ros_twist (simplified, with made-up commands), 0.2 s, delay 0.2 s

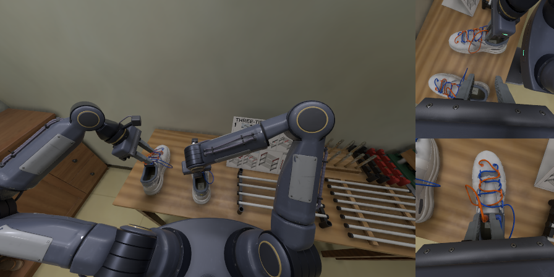R 362 51 956, 30 6 -95, 19 -98 0, 18. L 350 224 1098, 5 -44 -90, -99 -11 0, 40. Base. Head 0 49. Camera 51 2 1537, 66 0 -75, 0 -100 0

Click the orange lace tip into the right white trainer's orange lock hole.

right_twist: {linear: {x: -0.027, y: -0.005, z: 0.070}, angular: {x: 0.00, y: 0.00, z: 0.00}}
right_gripper: {position: 0.018}
left_twist: {linear: {x: 0.000, y: 0.000, z: 0.000}, angular: {x: 0.00, y: 0.00, z: 0.00}}
left_gripper: {position: 0.040}
cmd_vel: {linear: {x: 0.000, y: 0.000}, angular: {z: 0.00}}
head: {pan: 0.00, tilt: 0.00}
